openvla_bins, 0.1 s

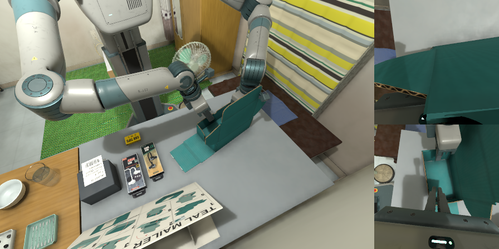R 96 -32 703, 45 44 78, 33 73 -60, 6. L 254 -40 799, 7 59 81, -80 51 -30, 9. Base. Camera 661, -6 -60 -80

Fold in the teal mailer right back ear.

133 121 132 132 140 131 1 128 128 128 128 128 128 13 128 128 128
